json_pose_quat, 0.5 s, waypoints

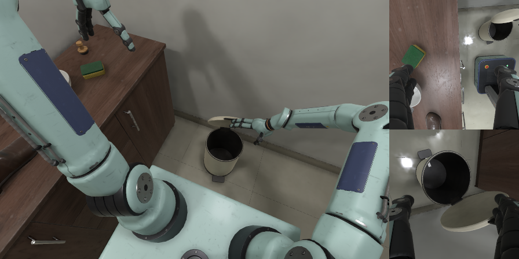R 620 -29 547, 4 48 -87, 7 87 48, 152, tips 0 -92 177, 15 90 178, -15 92 177. L 474 548 1064, 0 0 -100, 0 -100 0, 152, tips 0 92 177, 15 -91 178, -15 -91 178. Camera 31 26 1488, 46 20 -87, 40 -92 0
{"right": {"position": [0.620, -0.029, 0.547], "rotation": [0.011, 0.039, 0.967, 0.250], "gripper": 0.152, "thumb": [0.000, -0.092, 0.177], "index": [0.015, 0.090, 0.178], "middle": [-0.015, 0.092, 0.177]}, "left": {"position": [0.474, 0.548, 1.064], "rotation": [0.000, -1.000, 0.000, 0.000], "gripper": 0.152, "thumb": [0.000, 0.092, 0.177], "index": [0.015, -0.091, 0.178], "middle": [-0.015, -0.091, 0.178]}}

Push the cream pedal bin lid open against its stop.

{"right": {"position": [0.691, -0.003, 0.572], "rotation": [0.024, 0.095, 0.968, 0.233], "middle": [-0.015, 0.091, 0.177]}, "left": {"position": [0.474, 0.549, 1.064]}}
